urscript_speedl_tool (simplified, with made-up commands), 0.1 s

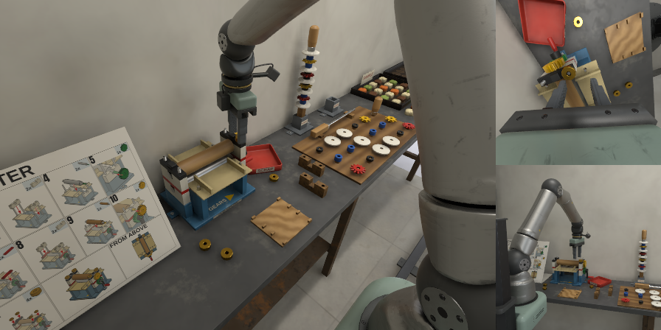R -18 375 604, 0 100 0, 43 0 -90, 44. Base. Camera 569, 1 62 78, 100 -2 0

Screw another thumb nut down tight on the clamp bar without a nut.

speedl(in_tool([-0.167, 0.140, -0.005, 0.01, 0.00, -0.88]), a=5)
rq_move(154)
set_base([0.000, 0.000, 0.00])
